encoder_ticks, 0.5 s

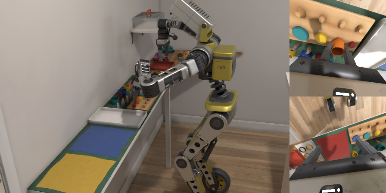R joints 109 34 -82 118 -68 98 -93, 330 -89 225, 0 0 -100, 0 100 0, 110. L joints 68 59 -72 127 65 -91 70, 401 218 63, 26 3 -96, -10 100 0, 38. Torso joints 385. Base. Camera -356 1864 856, 36 -84 -40, -93 -37 -4
3284,2432,1112,3385,1279,3168,985,110,2817,2715,1228,3491,2792,1016,2850,38,385,0,0,2048

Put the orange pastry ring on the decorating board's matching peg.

3284,2432,1112,3385,1279,3168,985,110,2804,2716,1221,3487,2775,1029,2849,33,385,0,0,2048
